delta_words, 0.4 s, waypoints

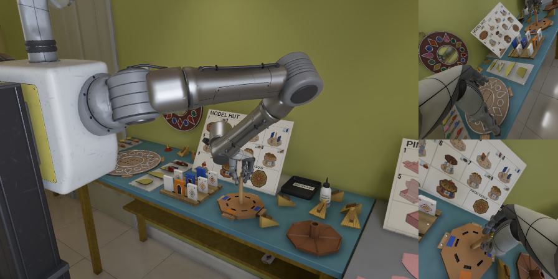R 101 533 1049, 0 100 0, 76 0 65, 16, tips 16 33 134, 26 66 136, 6 65 135, -11 47 60. L -510 428 1328, 1 100 0, -91 0 -42, 104, tips 9 10 133, 25 -112 135, 6 -113 135, -11 -113 131. Base. Camera 650, -1 33 94, 100 3 0

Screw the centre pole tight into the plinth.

R left 1 away 1 ccw 38 open 11t499496500i500506500m500508500r500498509 L right 0 tipaway 0t500500500m500500500 B500500500
